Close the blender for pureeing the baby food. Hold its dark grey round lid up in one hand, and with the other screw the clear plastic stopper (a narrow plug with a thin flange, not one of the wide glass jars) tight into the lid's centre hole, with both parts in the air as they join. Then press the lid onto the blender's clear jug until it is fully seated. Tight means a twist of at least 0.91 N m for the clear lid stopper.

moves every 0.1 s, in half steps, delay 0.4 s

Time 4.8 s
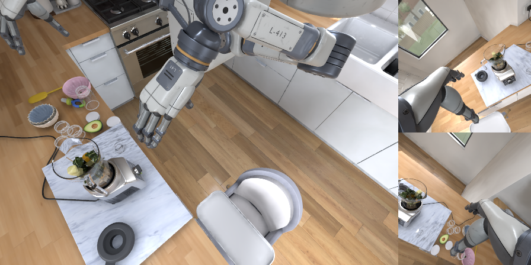C559 R398586371500600499422500437096t515488623i521606624m504606625r487607622l472604602e404566447 L486586307499600500577500563096t515512623i521394624m504394625r487393622l472396602e566567332

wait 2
Ri501500500r500489501l500498501
Ri502500500m501500500r500458494l502476507
Ri502500500m502500500r502437467l506446496
Rm502500500r503451448l507440468
Rl505463455
Rl501490465
Rl500500486
Rr500500495l500501494
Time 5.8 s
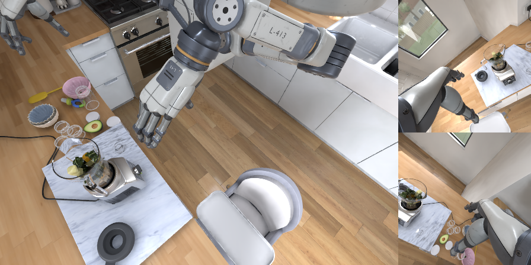C559 R398586371500600499422500437096t515488623i523605624m505606625r488561613l474575609e404566447 L486586307499600500577500563096t515512623i521394624m504394625r487393622l472396602e566567332

Lt500501499i500498499
Lt500508497i500491496m500495498r500498499
Lt499515492i500484491m500490494r500492495l499495497
Lt501520487i500479485m500482487r500485490l499489492
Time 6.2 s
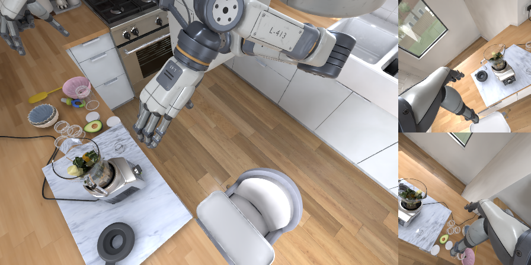C559 R398586371500600499422500437096t515488623i523606624m506606625r490540571l478538563e404566447 L486586307499600500577500563096t515512623i521394624m504394625r487393622l472396602e566567332

Lt501517487i500484488m500482486r500483488l498483485
Lt500510491i500490490l499487488
Lm500493495r500492494
Lt499501498i500498497r500494495l499496495
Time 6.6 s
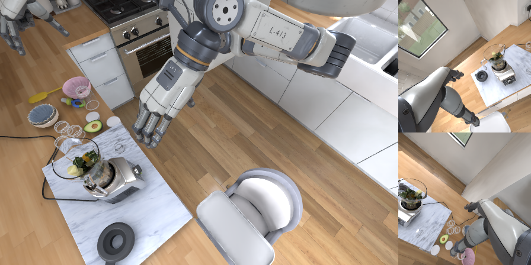C559 R398586371500600499422500437096t515488623i523606624m506606625r490540566l479539560e404566447 L486586307499600500577500563096t515520620i521388622m504389623r487390620l472394602e566567332

Lt500500499l499497496
R500504500 L500504500
R500512500e500512500 L500512500e500512500
R500522500e500524500 L500522500e500522500
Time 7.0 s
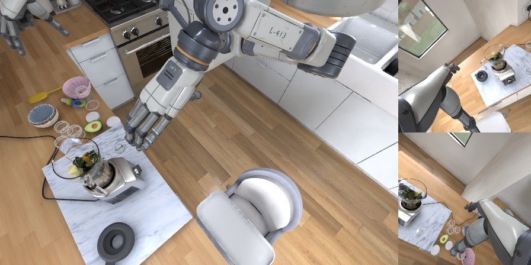C559 R398586371500600499422500437096t515488623i523606624m506606625r490540566l479539560e404566447 L486586307499600500577500563096t515536607i521371608m504371609r487373608l470378588e566567332

R500532500e500534500 L500532500e500534500
R500542500e500540500 L500542500e500542500
R500552500e499548503 L500552500e501550497
R500550500e498546501 L500550500e502550499
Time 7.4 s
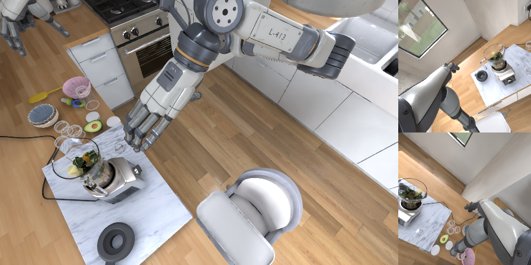C559 R398587371500600499422500437096t515488623i523606624m506606625r490540566l479539560e404567447 L486587307499600500577500563096t515536606i521371607m504370608r487369604l470377586e566568332

R500546500e498544501 L500546500e502546499
R500540500e500540500 L500540500e500540500
R500538500e500540500 L500540500e500540500
R500538500e500538500 L500538500e500538500
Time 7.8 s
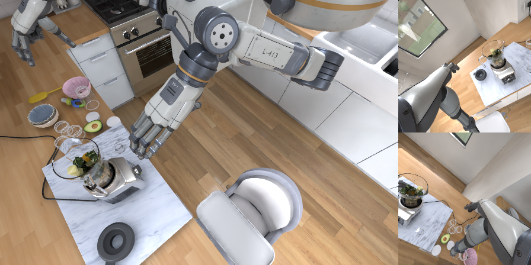C559 R398596371500600500422500437096t515488623i523606624m506606625r490540566l479539560e404576447 L486597307499600500577500563096t515536606i521371607m504370608r487369604l470377586e566577331

R500536500e500536500 L500536500e500536500
R500534500e500536500 L500534500e501534502
R500538500e500538500 L500538500e500538500
R500538500e500538500 L500538500e500538500
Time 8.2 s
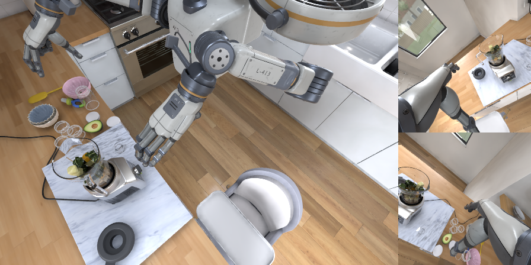C559 R398606371500600499422500437096t515488623i523606624m506606625r490540566l479539560e404585447 L486606307499600500577500563096t515536606i521371607m504370608r487369604l470377586e567587331

R500538500e500538500 L500538500e500538500
R500538500e500538500 L500538500e500538500
R500538500e500538500 L500538500e500538500
R500536500e500536500 L500536500e500536500
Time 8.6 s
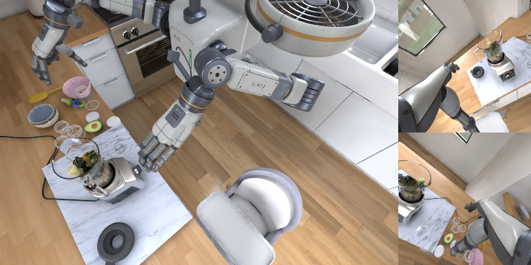C559 R398614371500600499422500437096t515488623i523606624m506606625r490540566l479539560e404593447 L486614307499600500577500563096t515536606i521371607m504370608r487369604l470377586e567595331

R500536500e500536500 L500534500e500534500
R500536500e500536500 L500534500e500534500
R500534500e500536500 L500534500e500534500
R500530500e502534499 L500532500e499532503
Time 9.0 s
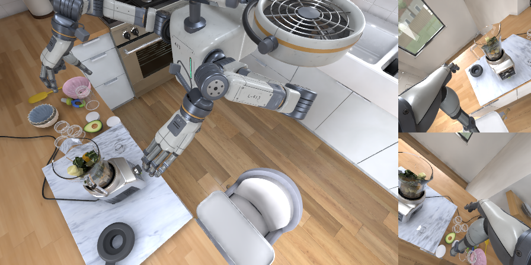C559 R398622371500600499422500437096t515488623i523606624m506606625r490540566l479539560e404602447 L486623307499600500577500563096t515536606i521371607m504370608r487369604l470377586e567603331

R500522500e503528498 L500522500e499524505
R500510500 L500510500
hold
hold
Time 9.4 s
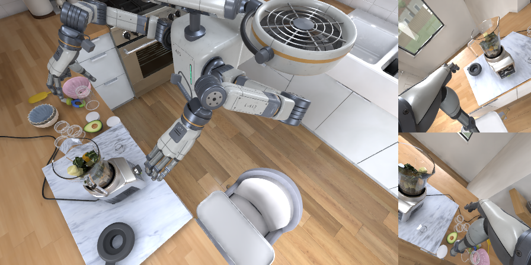C559 R398630371500600499422500437096t515488623i523606624m506606625r490540566l479539560e404610447 L486631307499600500577500563096t515536606i521371607m504370608r487369604l470377586e567611331

hold
hold
R502512496501496502500t500502501i500497501m500498500 L496508498499498503500
R508526493501492502500t500512501i500485501m500488500 L491514492501494506500
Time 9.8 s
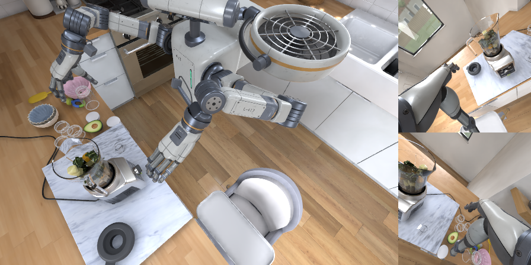C559 R398633371500600499422500437096t515488623i523606624m506606625r490540566l479539560e405613447 L486633307499600500577500563096t515536606i521371607m504370608r487369604l470377586e566614332

R513546486503486505500t500511501 L485526481503488514500
R517564481506480506500t500513501i501489500m500488500 L479538475504484519500
R523582475507474508500t500512500i501490500m500488500 L472548470502482524500
R524592473506472510500t500512500i500496500m500488500 L467554466504478528500
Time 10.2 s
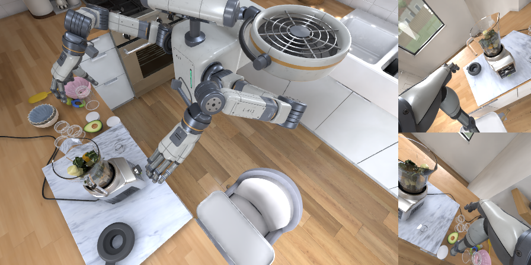C559 R399635370499600500424499435096t515489623i523603625m506605625r490540566l479539560e404613447 L485635307498600500577502564096t515536606i521371607m504370608r487369604l470377586e566615332

R524596473505474509500t500504500i500496500m500495500 L464556465504476528500
R525598474504476507500t500504500i500497500m500496500 L464558465504476528500
R521598476503482505500t500506500i500496500m500497500r500500499l500500499 L464558465502478529500
R515598478502488503500t500502500i500498500m500498500r500501500l501500500 L467556466502478529500
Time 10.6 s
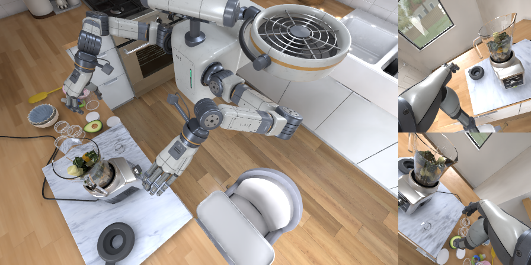C559 R402650366494600504435498424065t515506625i524585626m506588625r490540566l479539560e403619446 L480643301483598501567511573096t515536606i521371607m504370608r487369604l470377586e567624329

R509600479t500507499i500495499m500495499r500500499l500500499 L466556464502476529500
R507600480t500498500i500500499m501500500r500500501l500500501 L466558464504476528500e493532499
R506590483500500500500t500498500i500501500m500501500 L466556464504476528500
R505574485 L467554466502476529500
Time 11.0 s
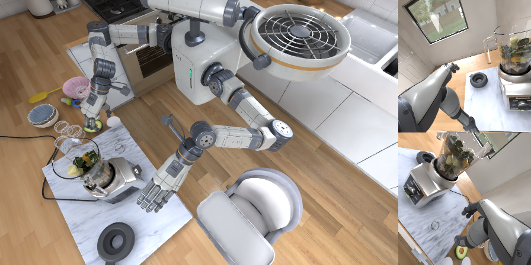C559 R407671360488599505448498415053t515513625i524582626m506582625r490540566l478539559e401628443 L471655293462592500550521584096t515536606i521371607m504370608r487369604l470377586e565639326

R503554489 L464558465503476530500
R501532495r500500499 L464558465504476528500
R501514497 L465556467503476526500
R500504500 L465556467502476529500
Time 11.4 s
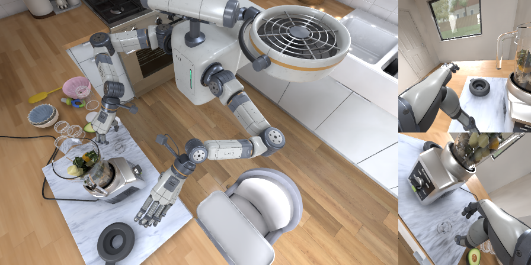C559 R408691356487599506449499414053t515513624i524581625m506581625r490540567l479539560e402639439 L463667285444583494529526592096t515536606i521371607m504370608r487369604l470377586e563649326

L465558467502476529500
L465558467503476526500
L463556468503476526500
L463558468504478528500
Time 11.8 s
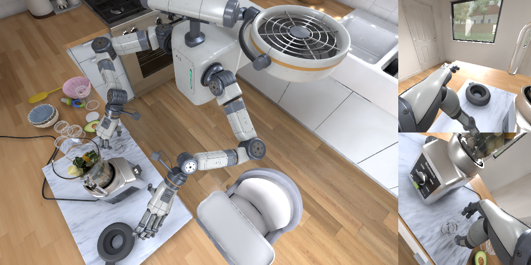C559 R409698355487599506449498414054t515512624i524582625m506581625r490540566l479539560e402643437 L454679277429569485506527596096t515536606i521371607m504370608r487369604l470377586e554670329

L468552472503480526500
L473544476503482521500
L481532483501486513500
L489520488500490509500
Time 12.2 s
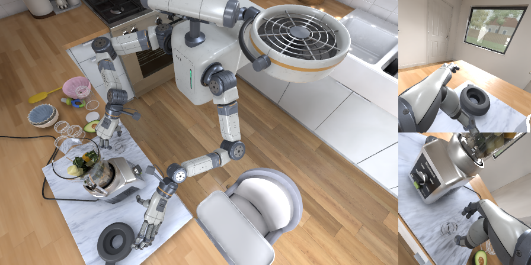C559 R409698355487599506449498414054t515512624i524582625m506581625r490540566l479539560e402643437 L446691269420554474484523596096t515536606i521371607m504370608r487369604l470377586e540688338

hold
L499502498
hold
L500500500
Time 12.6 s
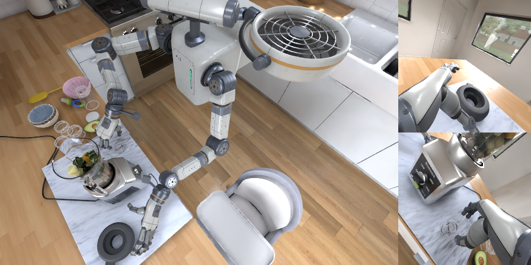C559 R409698355487599506449498414054t515512624i524582625m506581625r490540566l479539560e402643437 L440699264416542465470518594096t515536606i521371607m504370608r487369604l470377586e525696347

Rt500503500i500496500m500496500 L500500500
R500504500t500508500l500500499 L499506498
R499508498t500503500 L495514496
R497518499t500510499i499495500m500495499r500500499 L490526494
R498526501t500498500i500499500m501500500r499500500 L484538493
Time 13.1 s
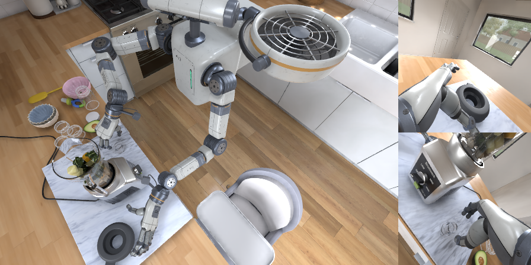C559 R409698355487599506449498414053t515513624i524581625m506581625r490540566l479539560e402643437 L440700264416542464469518593096t515536606i521371607m504370608r487369604l470377586e523696348

R498530501i500501500m500501500r500500501 L480542489
R498530501t500495500r500500501 L477540488
R500530500 L473532490
R500528500 L472520491
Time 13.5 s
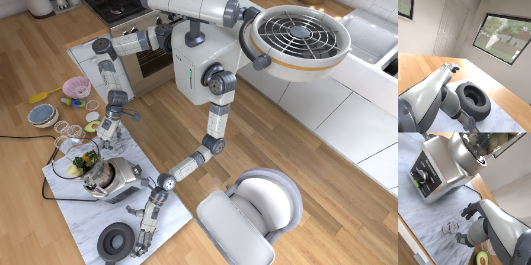C559 R408701355487599506449498414040t515521624i523576625m506576625r490540565l478539559e402644437 L438704263416542464469518593096t515536606i521371607m504370608r487369604l470377586e521696349

R500524500 L469510490
R500522500 L469504490
R500520500 L472502491
R500516500 L477502492
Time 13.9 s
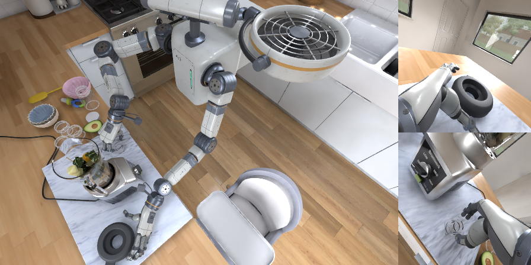C559 R408707355487599506449498414047t515516624i524578625m506577625r490540566l478539559e403647437 L433712260416541464469518593096t515536606i521371607m504370608r487369604l470377586e512696350

R500510500 L484502496
R500506500 L489502497
hold
L498500501
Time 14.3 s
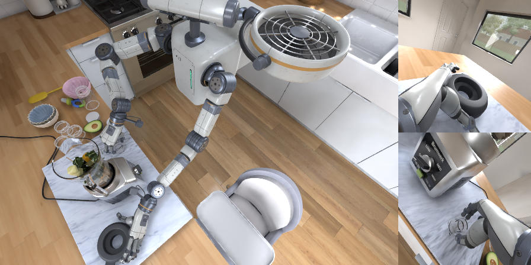C559 R408712355487599506449499414047t515516624i524578625m506578625r490540566l478539559e403650436 L427713258416541464469518593096t515536606i521371607m504370608r487369604l470377586e503692350

hold
hold
Rt500506500i500495500m500496500 L501502497
L501504495
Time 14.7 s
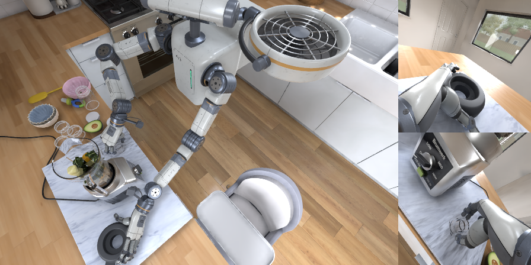C559 R408713355487599506449498414047t515516624i524578625m506578625r490540566l478539559e403651436 L425713257416541464469518593096t515536606i521371607m504370608r487369604l470377586e499690350

Rt500501500i500499500m500496500 L501504497
R500502500m500496500
Rm500496501
Rm500496500
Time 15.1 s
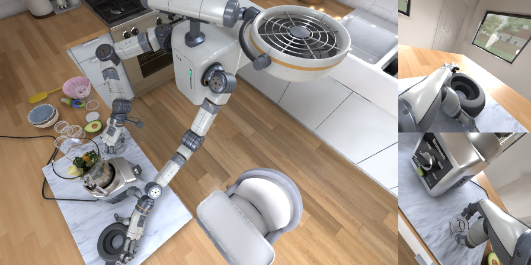C559 R408713355487599506449498414046t515516624i524578626m506575625r490540566l478539559e403651436 L425713257416541464468518593096t515536606i521371607m504370608r487369604l470377586e498690350

Rm500495500 Lt503498504m500504505r498504505
Rm500494500 Lt506489510r499504505
Rt501506499i500497499m500498499 Lt507480514m500510505r499512507
Rt501520497i499491499m500493497r500500498l501500498 Lt502491507m499512505r498512507
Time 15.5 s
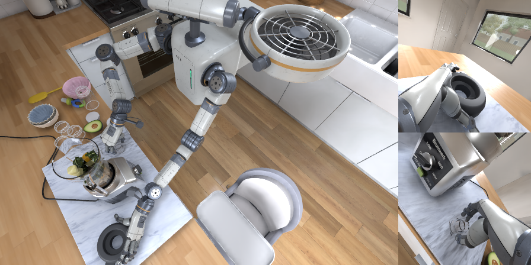C559 R408713355487599506449498414043t515516624i524578626m506570626r490540566l478539559e403651436 L425714257416541464468518593096t515536606i521371607m504370608r487369604l470377586e498690350

Rt502531492i499485497m500487494r500500497 Lt504499502m498513505r498513506
Rt503535490i498483497m500486494r500500497l501501497 Lt505491505m498513504r498513505
Rr500500497 Lt506483507m499513504r498513505
Rm499486494r500500497l500500498 Lt496478508m500513504r498513504
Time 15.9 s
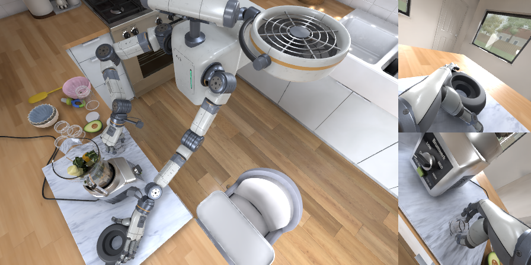C559 R408713355487599506449498414042t515515624i524578625m506568626r490540566l478539559e403651436 L425714257416542464469518593096t522526616i521371607m504374613r486376610l470377586e498690350

Rr500500497l500500498 Lt490467509r499513504
Rr500500497l500500498 Lt489466509m501513503r501513504
Lt494469508m501515503r502514504
Rr500501497l500501498 Lt498474506m501517503r502517505
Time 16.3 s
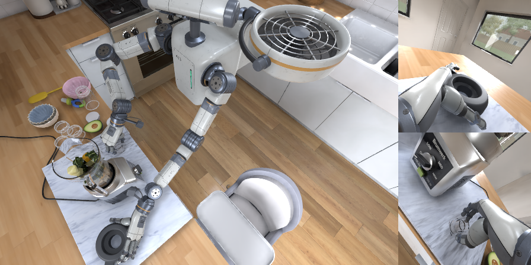C559 R408713355487599506449498414041t515517624i524578625m506568625r490540562l479540556e403651436 L425713257417541464469518593096t528523618i521371607m502379616r483383614l469377586e498690350

hold
Rt503533491 Lt500482504m501513503r501513504
Rt502525494i499486497m500492496r500500502l501499501 Lt500496502m500504501r500504502l500499499
Rt501511498i499494499m500502499r499501504l500499502 Lt498503499m500498499r500498499
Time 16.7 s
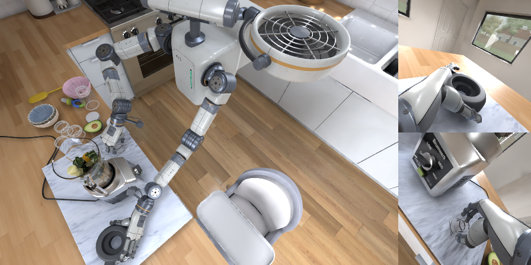C559 R408713355487599506449498414041t514517624i524578626m506568625r490540559l479540554e403651436 L425713257416541464469519593096t522512622i521371607m501378616r482382613l469377586e498690350

Rt501500500i499499500m501509500r500499505l500499505 Lt497506498m500496497r500496497l499497497
Rt501499500i499499500m501510501r500500503 Lt497506496m500495496
Rt501498500r500500502l500500502 Lt496516489m501494494r502491493
Rm500503500r500500502l500500502 Lt493524478m502495495r503491494l500499499
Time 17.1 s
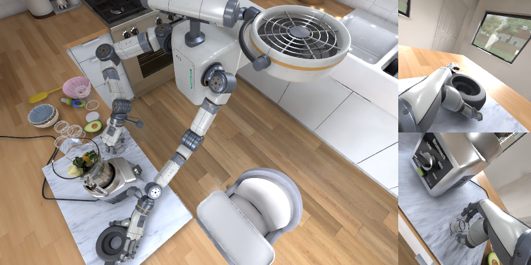C559 R408713355487599506449498414041t514517625i524578625m506568625r490540559l479540553e403651436 L425713257417541464469518593096t525511623i521371607m501378615r482382614l469377585e498690350

Rr500500502 Lt494518485r504493495l501499499
Rr500500502 L501498497t496507494
R500500500i500499500r500500502l501500501 L502496496493500499500t501501500m501500500
R500498500 L502500499489500497500
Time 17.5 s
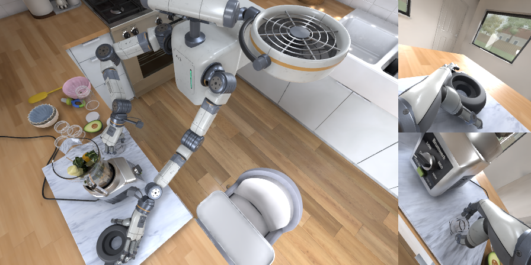C559 R408713355487599506449498414047t515516624i524578625m507578626r490540563l478540557e403651436 L425714257417542464468518593096t520526615i521371607m502371610r484374608l468375584e498690350

Ri500498500 L499506505t500499501
R500496500
Rt500501500i500499500
hold
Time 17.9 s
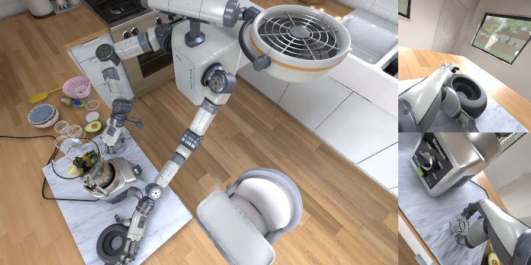C559 R408713355487599506449498414048t515515624i524578625m506578625r490540566l479539559e403651436 L425713256417541462469521593096t515537605i521371607m504369608r487370605l469375583e497690350

Ri501500500
Ri501500500
Rt500497500i500504500m500503500
hold
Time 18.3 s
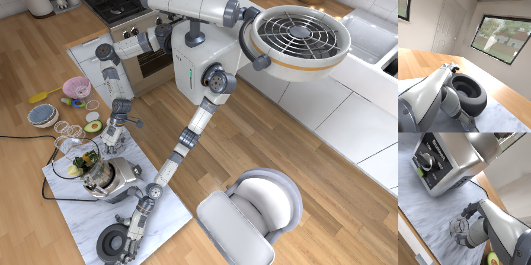C559 R408712355487599506449498414048t515515624i524577625m506578625r490540566l479539559e403651436 L425714257417541462469523592096t515536606i521371607m504370608r487370605l469375583e494690352

hold
hold
hold
R500498500
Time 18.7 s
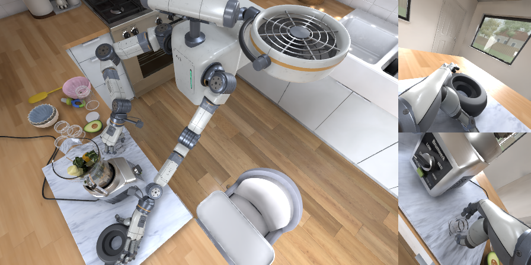C559 R408712355487599506449498414050t515514624i524579625m507580625r490540566l479539559e403651436 L425714257417541462469523592096t515536606i521371607m504370608r487370605l469375583e494690352

hold
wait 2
Rt500506500i500495500m500495500
hold
Ri500495500m500495500
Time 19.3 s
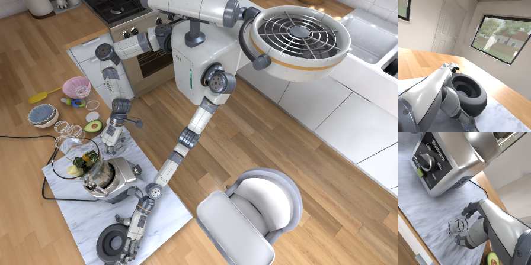C559 R408712355487599506449498414054t515512624i524581625m507581625r490540566l479539559e403650436 L425714257417541462469523592096t515536606i521371607m504370608r487370605l469375583e494690352

Rt500504500i500495500m500495500
Rt500504500i500495500m500495500
Rt500504500i500495500m500495500
Rt500504500i500495500m500495500
Rt500504500i500495500m500496500
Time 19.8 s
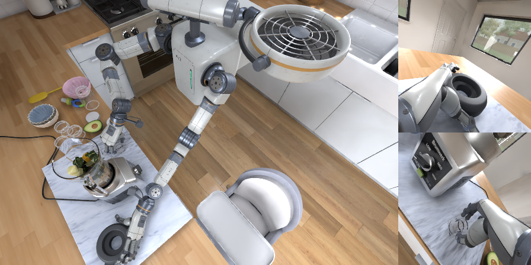C559 R408712355487599506449498414043t515518624i524576625m506576625r490540566l479539559e403650436 L425714257417541462469523592096t515536606i521371607m504370608r487370605l469375583e494690352

Rt500499500i500499500m500495500
Rt500501500i500498500m499500500
Rt501514497i499493498m500496498r500500499l500500499
Rt502526493i498488497m500491496r500500497l500500497
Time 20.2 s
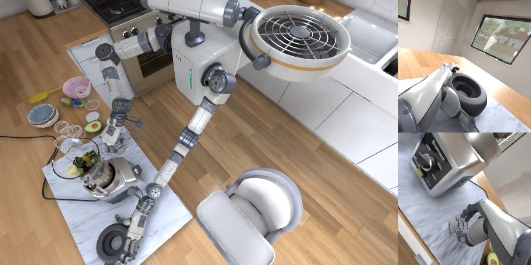C559 R408712355487599506449498414033t515522625i524570626m506569625r490540566l479539559e403650436 L425714257417541462469523592096t515536606i521371607m504370608r487370605l469375583e494690352

hold
Rt502524493i498487496m499490496r500500497l501500497
Rr500500497
Rm500490497r500500497l501501498
Rr500500497l500500498
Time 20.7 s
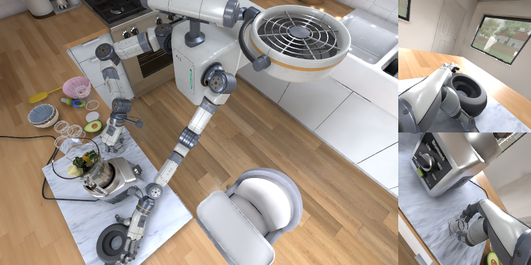C559 R408712355487599506449498414029t515524624i524569626m506567625r490540564l479539557e403650436 L425714257417541462469523592096t515536606i521371607m504370608r487370605l469375583e494690352

hold
Rr500501497l500500498
Lt505495507m500504505r499504505
Lt506485513m500506506r499509506
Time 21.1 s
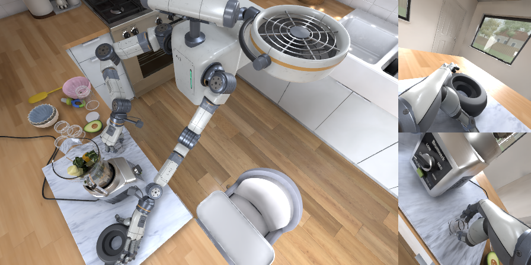C559 R408712355487599506449498414029t515524624i524569625m506567625r490540560l479540554e403650436 L425714257417541462469523592096t515536606i521371607m504370608r487370605l469375583e494690352

Rr499501499l500501499 Lt504483512m499509505r498512507
Lt494482510m500504505r498513506
Lt492472510m500504505r499513505
Rr500501499l500501499 Lt492465509m500506505r499513505
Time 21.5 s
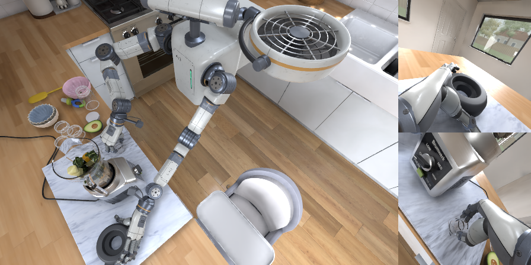C559 R408712355487599506449498414029t515524624i524569625m506567625r491541557l479540552e403650436 L425714257417541462469523592096t518533610i521371607m504371611r486372607l469375583e494690352

Lt489463505m500506503
Lt490463503
R499500498 Lt496469504m502510504r502515506
R499500498 Lt498475503m502512505r503518506
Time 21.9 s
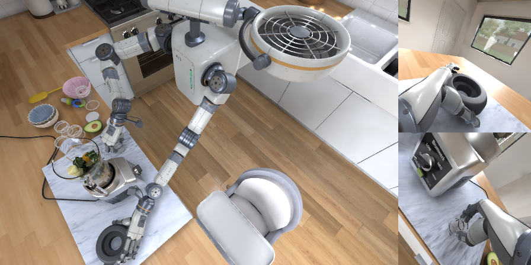C559 R408712355487599506449498414029t515524624i524569625m506567625r490542557l478541551e403650436 L425714257417541462469523592096t515516622i521371607m504372615r484380612l469375583e494690353

L504506495499502498500t497478503m502513505r503519507
hold
hold
hold
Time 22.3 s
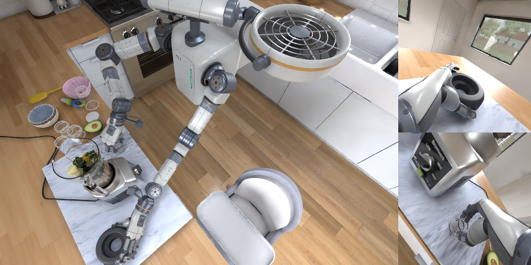C559 R408712355487599506449498414029t515524624i524569625m506567625r490542556l478542551e403650436 L425714257417541462469522592096t513502624i521371607m502369614r482377611l469375583e494689352

R499496498 L504498500
R500490500 L506492499
R500480500 L508480498
R501472502 L511466496498500501500
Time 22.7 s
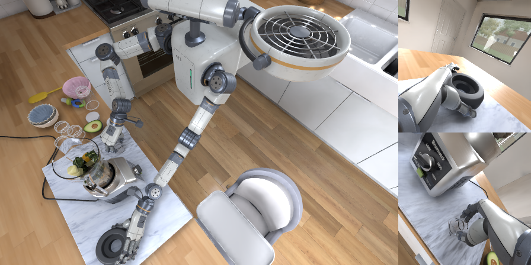C559 R408712355487599506449498414029t515524624i524569625m506567625r490542556l478542551e403650436 L425714257417541462469523592096t513501625i521371607m502370614r483378611l469375583e495689352

R500462504500498500500 L518458499498504501500
R502454508500494500500t504523494r500501500 L527454503498508501500e577502465
R503442514500490500500 L539450508500516500500e603494451
R505432520500486500500 L550450511500524500500e620480443
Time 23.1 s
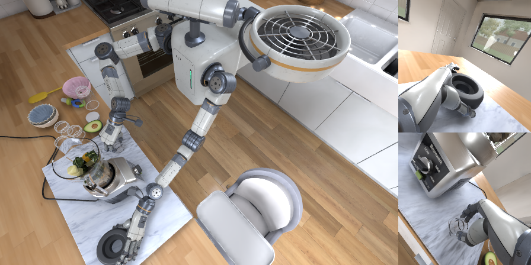C559 R408709355487599506449498414029t515524624i524569625m506567625r490542556l478542551e403649437 L426711256417541462469523592096t511501625i521371607m502371614r483378612l469375583e499691350

R506426527502484499500 L559450515500530500500
R507422528500482500500 L563446517501534502500
R508422530500480500500 L564444519501534502500
R506422531502480499500t501525492i498486496m499490496 L564444516500532500500
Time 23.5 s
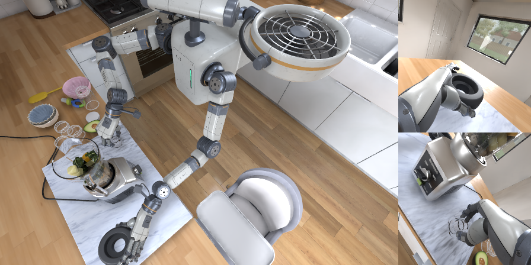C559 R408698358487599505454498411029t516523624i524569625m506567625r490543556l478542551e402644439 L433701258414541469477523595096t511500625i521371607m502371614r483378612l469375583e515691343

R506420531502480499500t502527492m499489496 L563442514500534500500
R508424530500480500500t502530490i498484496m499488495 L561442514501534502500
R506430527500482500500 L557446511499528503500
R504438523500486500500t503531489i498483495m500487495 L553454509498524501500
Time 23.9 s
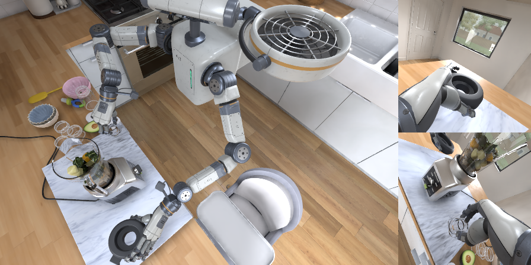C559 R410681364486599503467498406029t516523624i524569625m506567625r490543556l478542551e400635448 L446690263410542491501523597096t511500625i521371607m502371614r483379612l469375583e542679331

R503456517502490499500t503531489i498482495 L539468508500518500500
R503476510502494499500t503532488i498482494m500486494 L525480504500512500500
R502490503500496500500
hold
